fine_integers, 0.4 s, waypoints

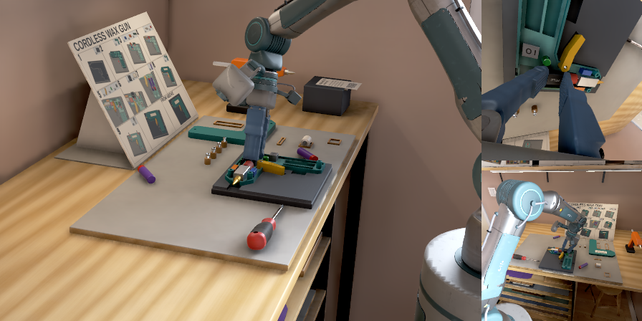R 545 -204 59, 1 34 -94, 3 94 34, 24. Base. Camera 201 1349 628, 22 -91 -35, -97 -25 5
54502,-20386,5869,513,30867,5457,2407,0,0,0

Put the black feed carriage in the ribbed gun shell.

54423,-20293,5884,513,30868,5454,3907,-2,7,0
